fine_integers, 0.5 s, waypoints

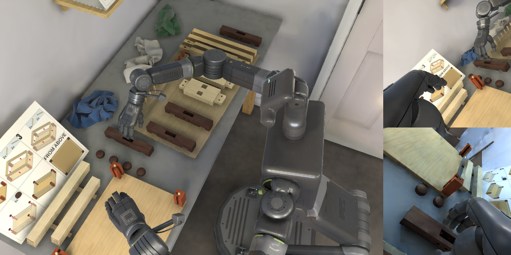R 618 -43 83, 2 2 -100, 23 97 2, 44, tips 15 17 124, 21 76 126, 4 76 125, -12 77 122, -28 79 109. L 471 334 262, 26 -23 -94, -72 60 -35, 96, tips 15 12 123, 21 -106 124, 4 -106 125, -13 -107 122, -28 -104 102. Base. Camera 183 617 1223, 16 -53 -83, -97 -25 -3
61841,-4287,8336,3568,31026,270,4438,1509,1700,12437,2077,7640,12570,430,7634,12500,-1226,7658,12175,-2765,7870,10923,47104,33407,26225,-12455,26807,-4812,9600,1506,1203,12307,2108,-10568,12423,401,-10621,12530,-1251,-10689,12154,-2811,-10438,10221,0,0,0

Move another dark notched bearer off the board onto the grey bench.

47347,-17251,8199,3934,31129,-8,4432,1496,1711,12437,2074,7645,12568,433,7639,12496,-1222,7652,12178,-2757,7843,10920,47093,33317,26257,-12454,26807,-4800,9600,1506,1203,12307,2108,-10567,12423,401,-10620,12530,-1251,-10690,12154,-2811,-10437,10222,8,-26,2
